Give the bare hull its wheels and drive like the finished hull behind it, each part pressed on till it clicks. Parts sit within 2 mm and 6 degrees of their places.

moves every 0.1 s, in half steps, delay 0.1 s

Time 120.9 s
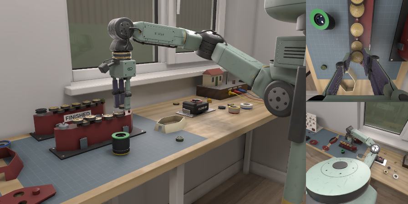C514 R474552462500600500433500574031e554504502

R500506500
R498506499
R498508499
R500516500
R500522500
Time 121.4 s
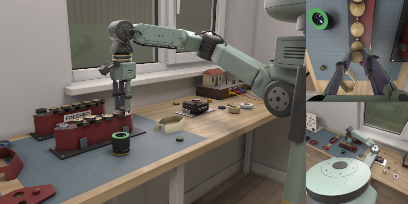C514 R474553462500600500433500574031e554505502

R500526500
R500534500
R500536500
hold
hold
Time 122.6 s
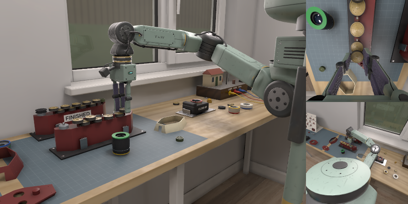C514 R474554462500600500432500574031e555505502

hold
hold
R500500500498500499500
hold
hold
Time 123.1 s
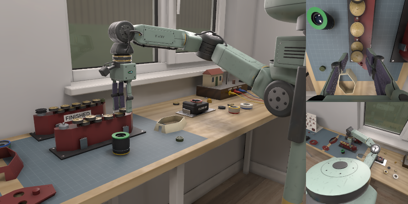C514 R474554462500600500432500574046e555505502

R505490504
R512472510
R533466526
R557474547
R576488565
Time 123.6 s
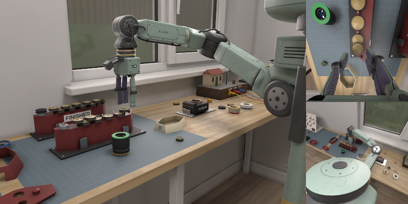C514 R481548467500600500432500574046e562503506

R584496571
R586500572
R589502575
R587502571
R587500571
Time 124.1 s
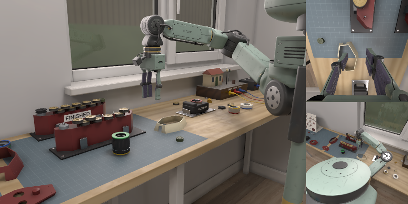C514 R501548485499600500432500574046e583504514

R587500573
R586500572
R586500572
R587502573
R587502573
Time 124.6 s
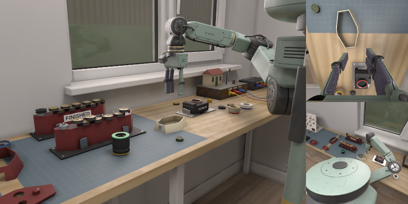C514 R524548503499600500432500574046e609509518

R587502573e591508484
R586500572e588492474
R586498572e580500475
R586498572e571508476
R586502572e569492466
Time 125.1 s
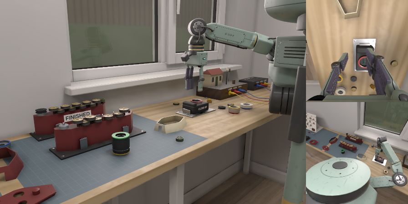C514 R547548522499600499432500574046e632511514

R587502573e566490463
R586498572e554502472
R586500572e549510475
R587500573e544490468
R587500571e535486469
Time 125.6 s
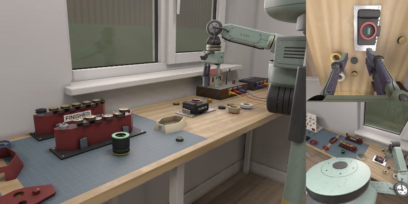C514 R570548542499600499432500574046e648512506

R590500573e532500477
R586506572e524512486
R584512571
R575532563
R556564548
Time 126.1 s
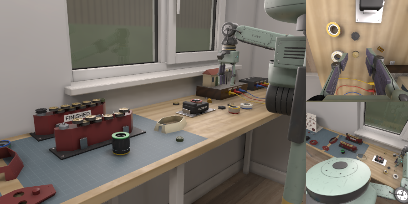C514 R593550560499600499432500574046e656512501

R534584531
R513588513
R502574501
R498554499
R500532500
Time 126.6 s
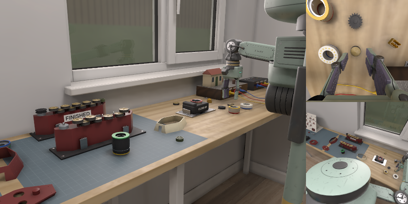C514 R599569566500600499432500574046e660523501

R498514499
hold
hold
hold
R503508497
R503516493
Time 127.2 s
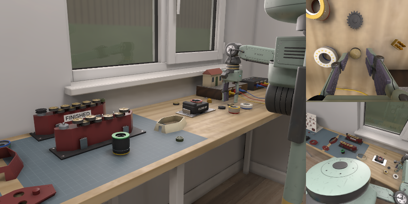C514 R599572566500600500432500574046e660525501

R503522493
R500520497500500500460
R500516500500500500460
R500508500500500500460
R500504500500500500461
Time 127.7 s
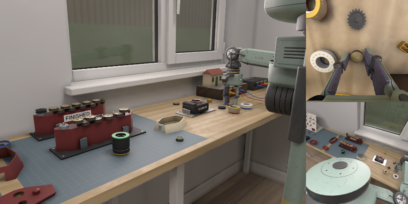C514 R600577565500600500432500574032e662527500

hold
hold
hold
hold
R500488500
